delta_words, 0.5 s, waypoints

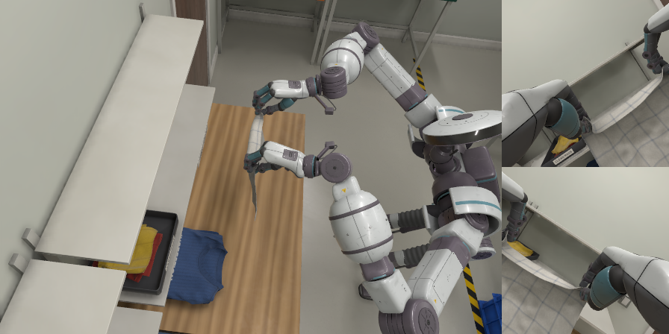R 98 912 893, -59 81 -2, -81 -59 -3, 0, tips 22 51 151, 30 70 154, 6 71 153. L 73 913 659, -56 82 14, 79 58 -19, 0, tips 18 -51 153, 25 -66 156, 6 -68 152. Base. Camera 2194, 5 81 58, 100 -7 0

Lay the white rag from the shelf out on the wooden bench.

R right 42 down 13 away 72 cw 1t501515494i499486495m500495498 L right 43 down 12 away 68 ccw 1t506474489i504522491m500501500 B500500500
